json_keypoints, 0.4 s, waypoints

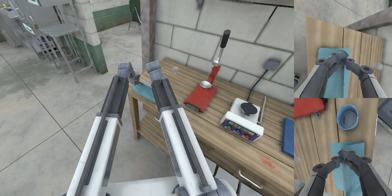R 630 -160 77, 22 -27 -94, -65 67 -35, 0, tips 0 -5 146, 12 3 147, -12 6 147. L 773 -8 76, 53 -25 -81, 57 -59 56, 0, tips 0 5 146, 12 -3 147, -12 -3 147. Camera 42 -8 654, 69 -7 -72, -10 -100 0
{"right": {"points": [603.8, -127.6, 189.5, 636.5, -166.6, 80.4, 623.4, -153.2, 73.5], "thumb": [0.0, -4.8, 145.8], "index": [11.5, 3.0, 146.8], "middle": [-11.5, 5.5, 147.1]}, "left": {"points": [708.9, 22.5, 172.9, 778.6, -13.7, 81.6, 767.1, -1.9, 70.3], "thumb": [0.0, 4.7, 145.8], "index": [11.5, -2.8, 147.4], "middle": [-11.5, -3.1, 146.6]}}

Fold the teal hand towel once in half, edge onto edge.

{"right": {"points": [659.1, -184.7, 159.0, 667.6, -197.6, 39.6, 653.6, -183.3, 38.7], "thumb": [0.0, 26.4, 124.0], "index": [11.5, -21.7, 131.6], "middle": [-11.5, -19.6, 132.1]}, "left": {"points": [743.8, -20.9, 146.5, 805.6, -39.3, 44.7, 792.8, -26.3, 36.6], "thumb": [0.0, -26.6, 124.6], "index": [11.5, 23.5, 131.9], "middle": [-11.5, 21.2, 132.4]}}
